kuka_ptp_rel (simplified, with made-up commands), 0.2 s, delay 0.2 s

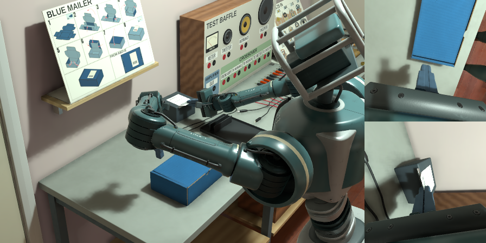R joints 71 42 -101 57 -13 -22 23, 738 -380 887, 94 -10 -34, 33 -4 94, 1. L joints 106 25 -115 85 113 -67 -37, 512 87 966, 0 -16 -99, -100 -1 0, 0. Torso joints 398. Base. Camera -376 1104 1858, 53 -68 -50, -79 -61 -1

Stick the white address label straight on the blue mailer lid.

R: PTP_REL {A1 1.56, A2 1.17, A3 -1.02, A4 2.22, A5 2.15, A6 -0.76, A7 -1.55}
L: PTP_REL {A1 0.17, A2 0.12, A3 0.03, A4 0.32, A5 -0.04, A6 0.02, A7 0.20}
L: GRIP(0.1)
